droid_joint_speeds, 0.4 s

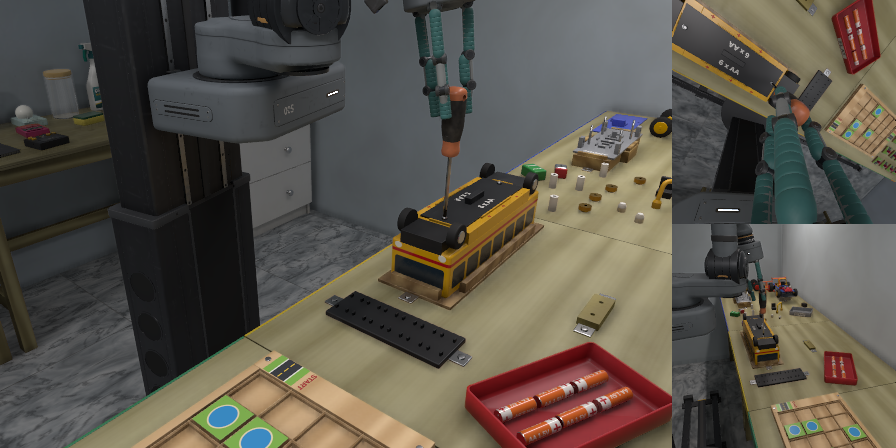R joints 23 -82 -5 141 -31 51 -9, 364 86 277, 20 -8 -98, 91 -36 22, 37. Torso joints 820. Base. Camera 609 -688 461, -44 79 -42, 87 49 0

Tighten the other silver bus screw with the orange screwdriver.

[0.49, -0.34, 0.71, -0.92, 0.07, 0.70, 1.49, 1.00, -0.002, 0.000, 0.000, 0.000]
